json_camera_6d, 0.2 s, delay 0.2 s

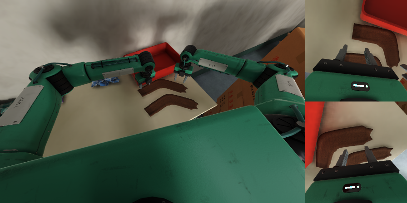R 197 -157 747, 0 50 87, 93 31 -18, 54. L -52 -111 679, -11 36 93, 82 -49 29, 55. Base. Head -14 60. Camera 684, 0 -49 -87
{"right": {"position": [0.197, -0.157, 0.747], "rotation": [0.355, -0.812, 0.463, 0.935, 0.307, -0.179], "gripper": 0.054}, "left": {"position": [-0.052, -0.111, 0.679], "rotation": [-0.555, -0.796, 0.243, 0.825, -0.487, 0.287], "gripper": 0.055}, "base": [0.000, 0.000, 0.000], "head": [-0.249, 1.049]}

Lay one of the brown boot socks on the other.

{"right": {"position": [0.193, -0.147, 0.792], "rotation": [0.352, -0.815, 0.461, 0.936, 0.305, -0.176], "gripper": 0.054}, "left": {"position": [-0.029, -0.115, 0.757], "rotation": [-0.561, -0.794, 0.235, 0.820, -0.495, 0.287], "gripper": 0.055}, "base": [0.000, 0.000, 0.000], "head": [-0.248, 1.049]}
